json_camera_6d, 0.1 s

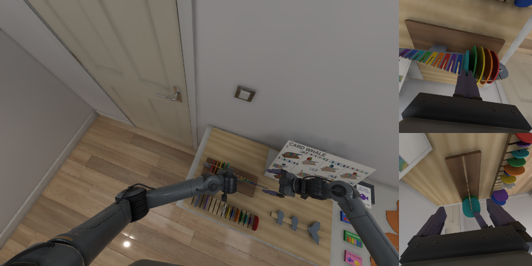R 344 241 786, -57 10 81, -36 86 -36, 94. L 142 218 842, 11 7 99, -93 -35 13, 3. Base. Camera 1040, 0 -39 -92
{"right": {"position": [0.344, 0.241, 0.786], "rotation": [0.734, 0.503, 0.456, -0.364, 0.859, -0.361], "gripper": 0.094}, "left": {"position": [0.142, 0.218, 0.842], "rotation": [-0.351, 0.936, -0.026, -0.929, -0.345, 0.132], "gripper": 0.003}, "base": [0.000, 0.000, 0.000]}

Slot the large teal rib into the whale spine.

{"right": {"position": [0.344, 0.241, 0.785], "rotation": [0.734, 0.503, 0.456, -0.363, 0.859, -0.361], "gripper": 0.094}, "left": {"position": [0.142, 0.225, 0.859], "rotation": [-0.351, 0.936, -0.026, -0.929, -0.345, 0.133], "gripper": 0.000}, "base": [0.000, 0.000, 0.000]}
